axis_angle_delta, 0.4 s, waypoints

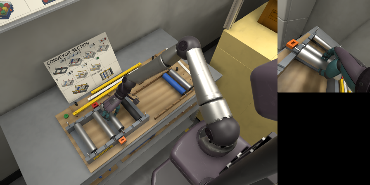R 524 227 105, 0 17 -99, -1 99 17, 33, tips 15 23 124, 24 71 126, 6 71 125, -10 43 56, -22 42 51. Base. Camera 8 420 1130, 44 -33 -83, -61 -79 -1

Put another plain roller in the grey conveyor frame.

position: -0.1 -0.1 -0.2; rotation: 0.03 -0.77 -0.63 0.1; gripper: 1.8; thumb: 0.2 2.6 -0.8; index: -0.2 -1.2 -0.3; middle: 0.0 -1.1 -0.4; ring: 0.0 0.0 0.0; little: 0.0 0.0 0.0
base: 0.0 0.0 0.0
